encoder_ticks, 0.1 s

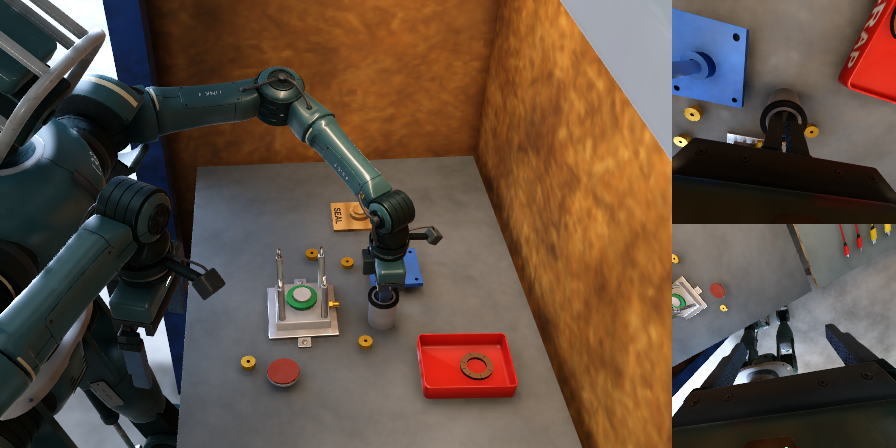R joints 133 53 -95 125 -52 99 -106, 299 -186 366, 0 0 -100, 0 -100 0, 110. L joints 87 36 -106 76 -88 72 -125, 541 227 59, -1 0 -100, 26 -96 0, 7. Torso joints 445. Base. Camera 610 -768 1105, -12 74 -66, 98 17 2
3556,2651,964,3468,1451,3172,837,110,3036,2458,840,2914,1049,2869,630,7,445,0,0,2048

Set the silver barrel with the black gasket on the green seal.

3556,2651,964,3468,1451,3172,837,110,3036,2458,840,2914,1049,2870,631,15,445,0,0,2048
